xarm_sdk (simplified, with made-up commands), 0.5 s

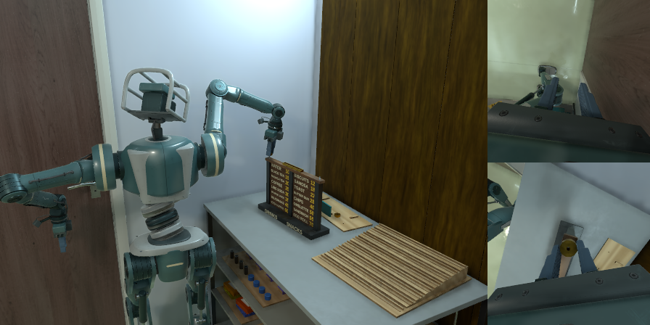R 235 -556 293, 12 12 -98, 69 -72 0, 29. L 168 412 6, 1 1 -100, 100 -1 1, 36. Base. Camera -1613 217 918, 90 -31 -32, -33 -94 -1
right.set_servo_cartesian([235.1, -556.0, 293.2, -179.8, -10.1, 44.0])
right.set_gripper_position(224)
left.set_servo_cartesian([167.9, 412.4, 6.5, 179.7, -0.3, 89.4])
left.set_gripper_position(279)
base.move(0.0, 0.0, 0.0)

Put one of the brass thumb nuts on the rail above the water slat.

right.set_servo_cartesian([235.0, -555.9, 287.3, -180.3, -10.2, 44.1])
right.set_gripper_position(355)
left.set_servo_cartesian([168.2, 412.2, 6.5, 179.7, -0.3, 89.4])
